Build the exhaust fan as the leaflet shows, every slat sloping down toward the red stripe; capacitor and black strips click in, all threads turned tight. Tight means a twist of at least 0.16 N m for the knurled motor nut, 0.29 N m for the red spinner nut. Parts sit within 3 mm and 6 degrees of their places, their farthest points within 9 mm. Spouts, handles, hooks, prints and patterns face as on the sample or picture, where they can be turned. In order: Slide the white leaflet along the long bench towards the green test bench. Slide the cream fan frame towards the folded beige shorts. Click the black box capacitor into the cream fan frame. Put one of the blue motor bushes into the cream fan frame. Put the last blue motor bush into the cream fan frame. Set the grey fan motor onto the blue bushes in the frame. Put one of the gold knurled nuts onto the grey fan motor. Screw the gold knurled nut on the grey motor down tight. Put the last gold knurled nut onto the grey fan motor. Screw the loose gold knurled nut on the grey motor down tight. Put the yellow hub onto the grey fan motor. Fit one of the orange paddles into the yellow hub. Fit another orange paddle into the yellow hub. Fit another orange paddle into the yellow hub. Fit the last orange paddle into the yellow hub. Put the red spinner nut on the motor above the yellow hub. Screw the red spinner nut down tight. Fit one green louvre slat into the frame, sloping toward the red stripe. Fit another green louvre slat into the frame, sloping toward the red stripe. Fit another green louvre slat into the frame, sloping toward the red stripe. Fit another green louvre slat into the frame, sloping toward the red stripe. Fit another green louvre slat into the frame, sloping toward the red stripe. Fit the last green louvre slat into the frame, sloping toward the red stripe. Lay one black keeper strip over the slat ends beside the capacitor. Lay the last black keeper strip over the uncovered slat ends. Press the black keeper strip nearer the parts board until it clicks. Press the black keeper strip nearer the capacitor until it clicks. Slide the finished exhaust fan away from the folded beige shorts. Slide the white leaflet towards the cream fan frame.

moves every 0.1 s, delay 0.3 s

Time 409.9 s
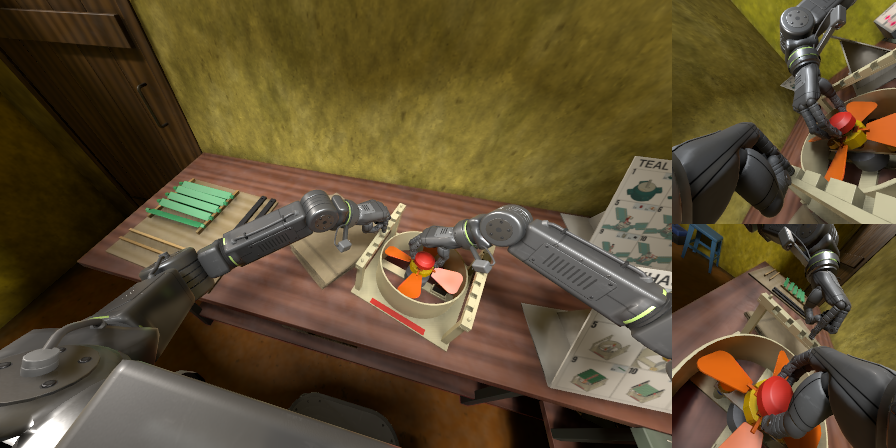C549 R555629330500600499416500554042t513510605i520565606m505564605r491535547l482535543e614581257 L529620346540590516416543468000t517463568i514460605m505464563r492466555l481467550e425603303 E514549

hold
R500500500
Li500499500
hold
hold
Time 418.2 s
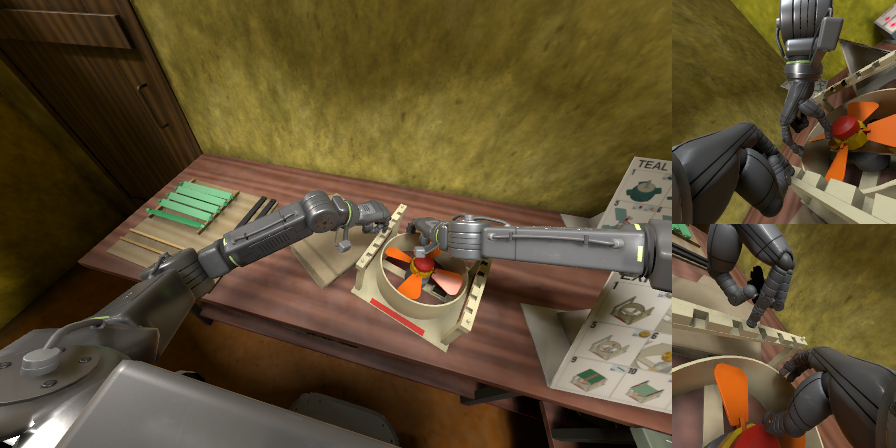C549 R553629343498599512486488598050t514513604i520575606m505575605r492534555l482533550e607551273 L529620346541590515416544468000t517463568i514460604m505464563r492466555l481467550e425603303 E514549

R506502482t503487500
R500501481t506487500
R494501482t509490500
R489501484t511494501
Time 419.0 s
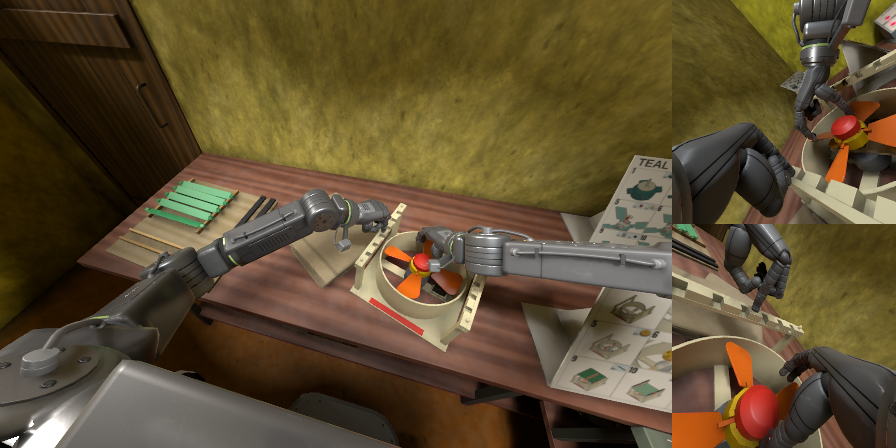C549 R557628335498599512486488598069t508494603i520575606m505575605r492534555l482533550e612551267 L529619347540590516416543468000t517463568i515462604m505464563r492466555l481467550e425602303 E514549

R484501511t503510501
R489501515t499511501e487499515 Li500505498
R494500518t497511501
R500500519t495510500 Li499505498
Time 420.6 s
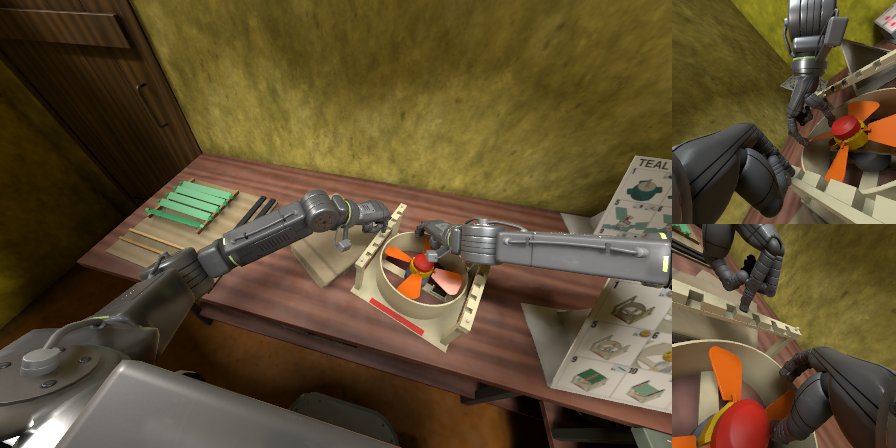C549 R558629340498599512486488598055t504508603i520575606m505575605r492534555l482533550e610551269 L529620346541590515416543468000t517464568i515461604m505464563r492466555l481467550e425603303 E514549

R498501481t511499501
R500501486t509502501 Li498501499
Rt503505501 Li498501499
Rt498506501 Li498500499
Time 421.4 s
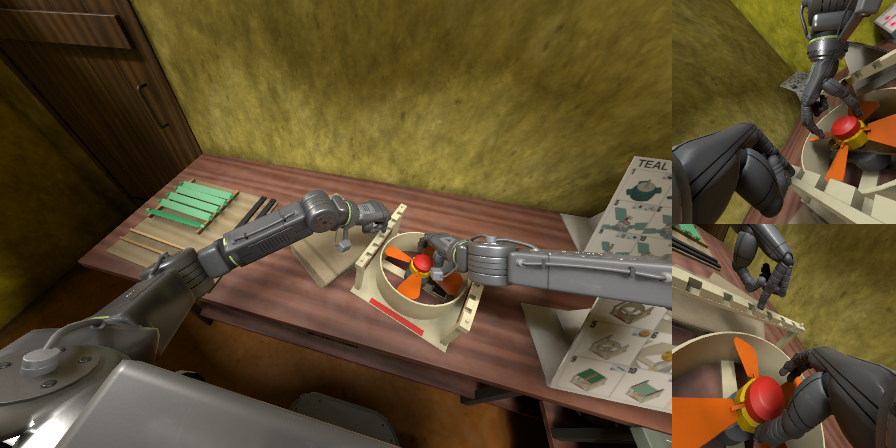C549 R558630331498599512487488598061t514501605i520575606m505575605r492534555l482533550e615552264 L529620347540590515416543468000t517464568i515461604m505464563r492466555l481467550e425603303 E514549

Li497498500
R497501501 Li496498500
R490501503
R484501505 L500510500i496497500
R481501507e487501517
R481501509t501503501e487501517
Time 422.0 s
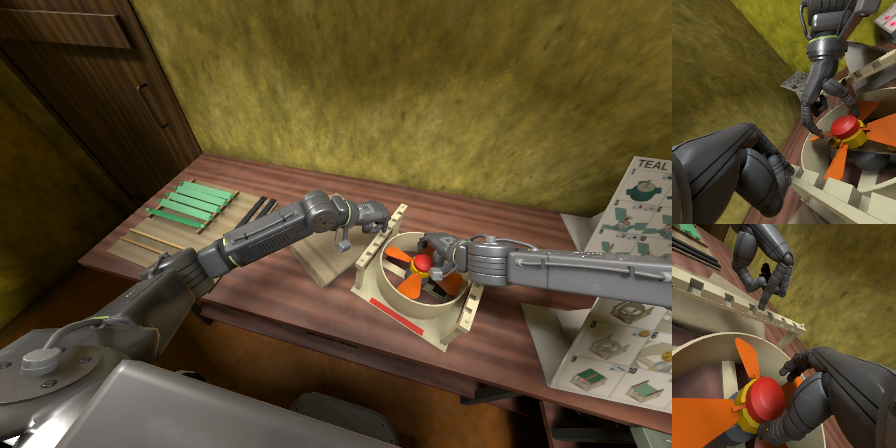C549 R557630331498599512487488598059t513503604i520575606m505575605r492534555l482533550e614552264 L529620347540590515416543468000t517463568i514459605m505464563r492466555l481467550e425603303 E514549

R483501512t502506501e485500518
R487501515t500508501 L501510501i496498500
R492501518t499510501
R493501519t498511501
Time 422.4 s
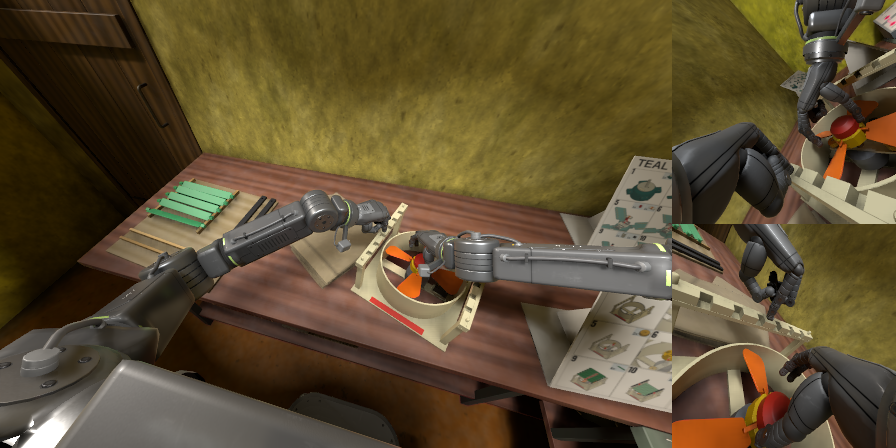C548 R552629333498599512487488598065t513498604i520575606m505575605r492534555l482533550e611553269 L529620347540590516416543468000t517463568i514457605m505464563r492466555l481467550e425603303 E514549

R492501519t496510500 Li497500499
R491501515t495507500 Li497501499
Rt496504500 L501510500
Rt499497500 Li497501499
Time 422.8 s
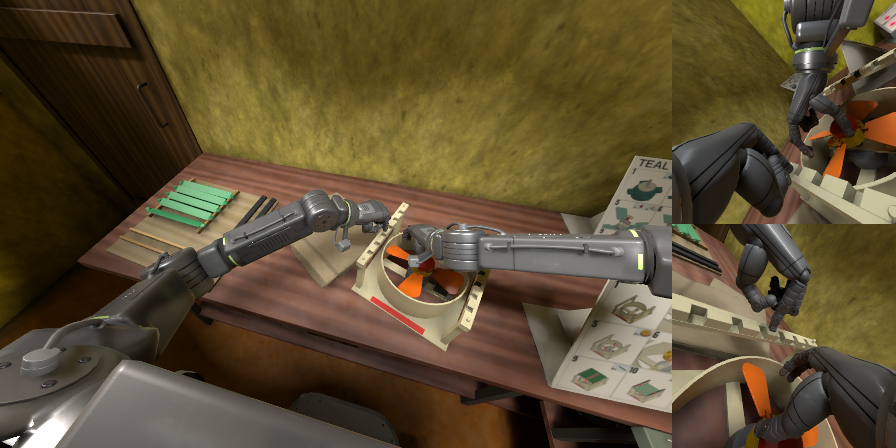C549 R548629339498599512487488598058t516504605i520575606m505575605r492534555l482533550e608552273 L529620347541590516416543468000t517463568i514455606m505464563r492466555l481467550e425603303 E514549

Rt501495500
Rt501495500
Li498502499
hold
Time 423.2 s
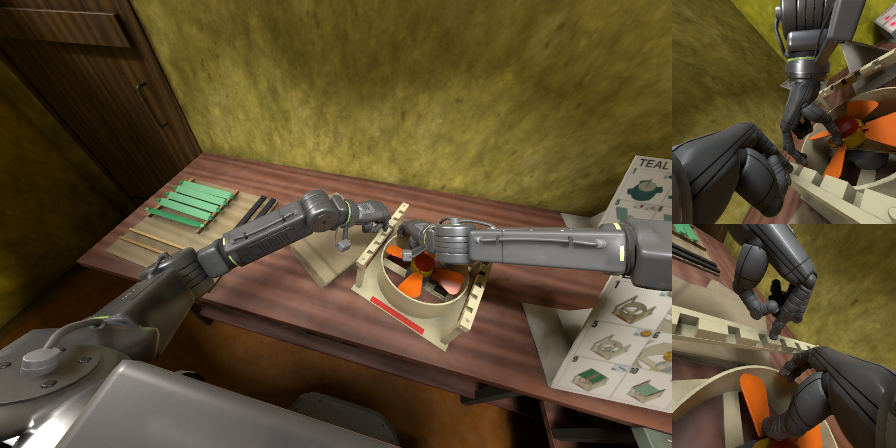C549 R546629342498599512487488598055t511508605i520575606m505575605r492534555l482533550e605552276 L529620347541590516416544468000t517463568i514456606m505464563r492466555l481467550e425603303 E514549

Li498503498
R500499500
R500493500
R500487498500498500500 Li498504498
R500485489499491498500
R500488478499482495500 Li499505498
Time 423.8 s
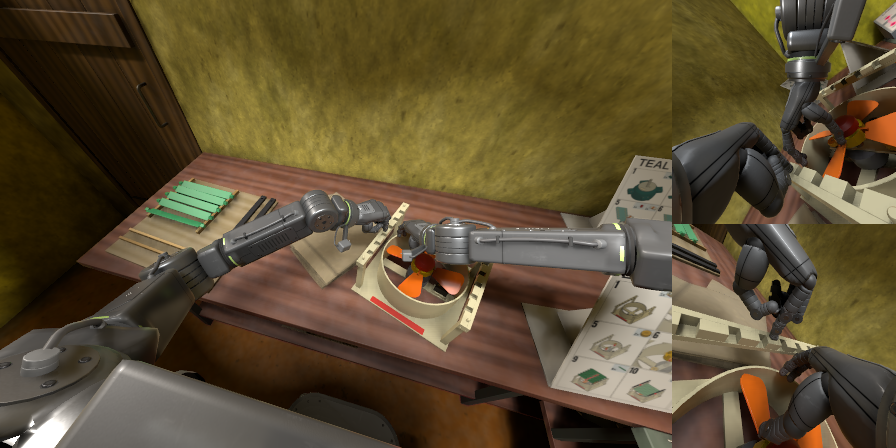C549 R546629341498599512487488598058t512504605i520575606m505575605r492534555l482533550e605552276 L529620347541590516416544468000t517463568i514455606m505464563r492466555l481467550e425603303 E514549

R500493468498475493500
R499496463498470491500e517490480 Li499505498
R499499460499468491500e518496478
R499501459500467491500e517501478 Li499506498
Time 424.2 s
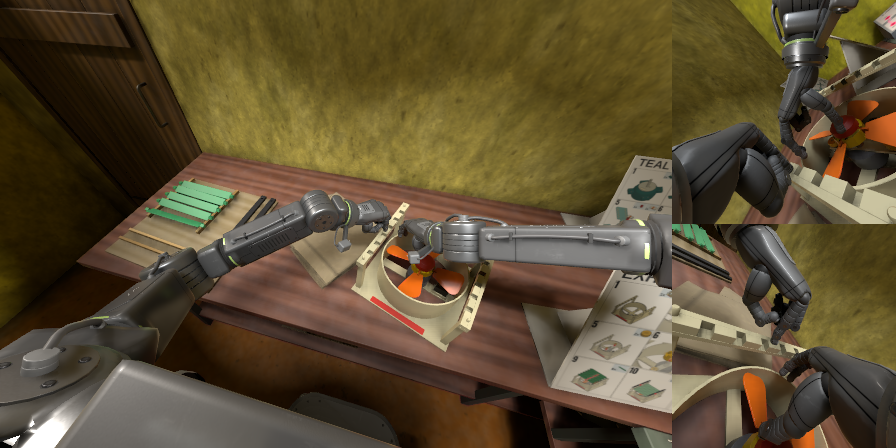C549 R546625337500599512475489596058t512504605i520575606m505575605r492534555l482533550e606549274 L529620347541590516416544468000t517463568i514455606m505464563r492466555l481467550e425603303 E514549

R499505460500469491500e513500482
R499511464500472492500e511505485
R499520474500480494500e508513491 Li500507497
R499528485500488497500e504521497
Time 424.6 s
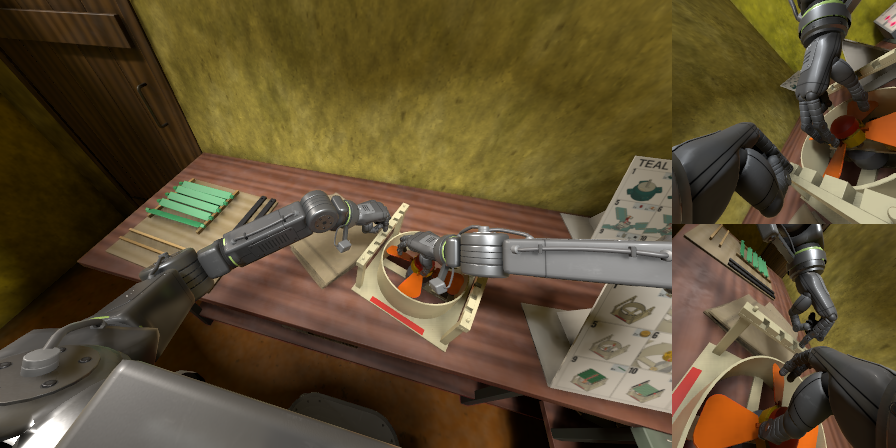C549 R546625324506599512442494582058t512504605i520575606m505575605r492534555l482533550e612547267 L529620347541590516416544468000t517463568i514456606m505464563r492466555l481467550e425603303 E514549

R500531493e500523502
R500528497
R501519497
R503511495
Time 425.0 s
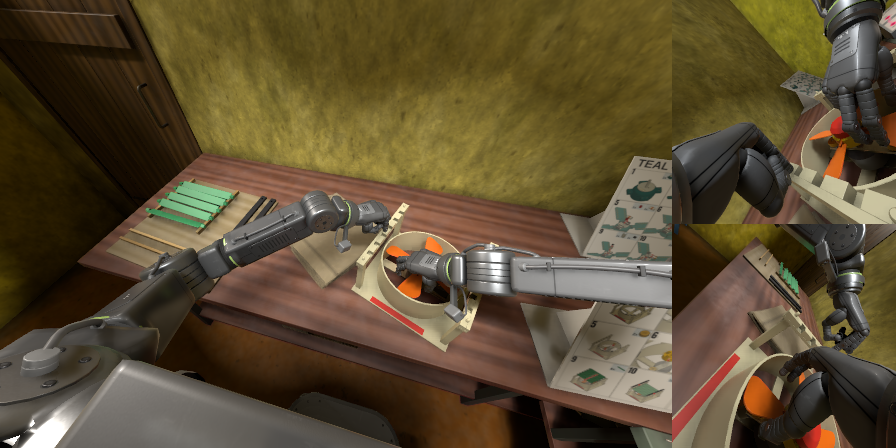C549 R546631316510599514426498567058t512504605i520575606m505575605r492534555l482533550e615550263 L529620347541590516416544468000t517463568i514456606m505464563r492466555l481467550e425603303 E514549

R504505494
R504502494 Li500507497
hold
hold
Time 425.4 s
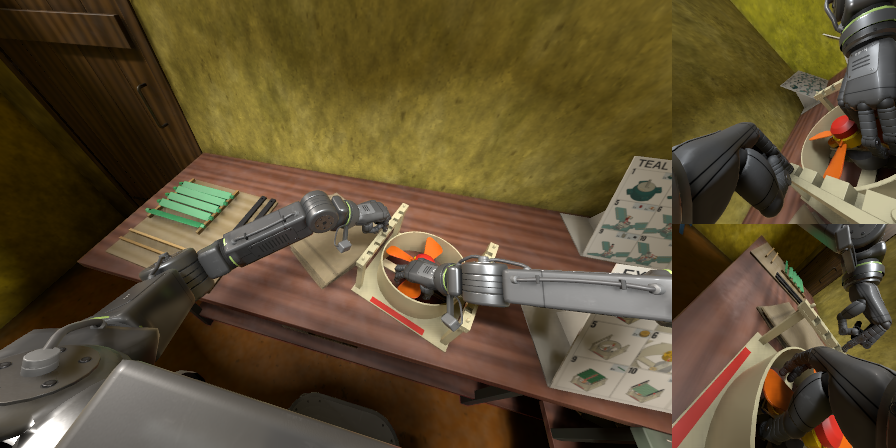C549 R546638315510599514425498566058t512504605i520575606m505575605r492534555l482533550e615556263 L529620347541590516416544468000t517463568i514457605m505464563r492466555l481467550e425603303 E514549

hold
hold
hold
R500500500
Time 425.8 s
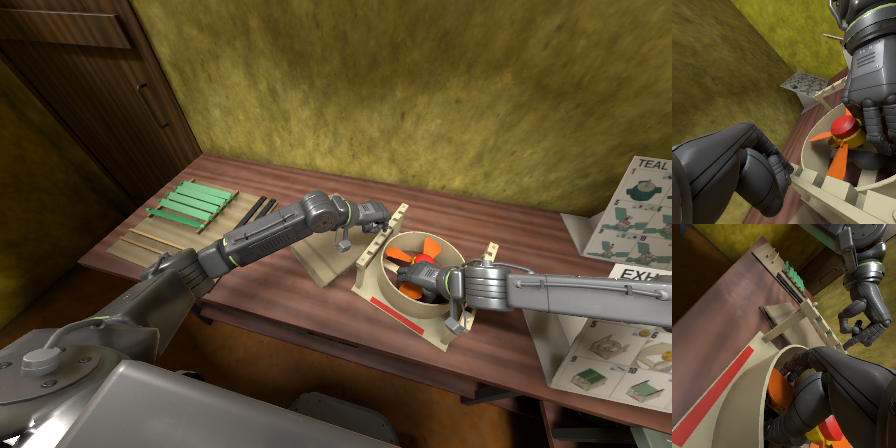C549 R547638314510599514425498567058t512504605i520575606m505575605r492534555l482533550e616556262 L529620347541590516416544468000t517463568i514457605m505464563r492466555l481467550e425603303 E514549

R501500499
hold
hold
Li500505498
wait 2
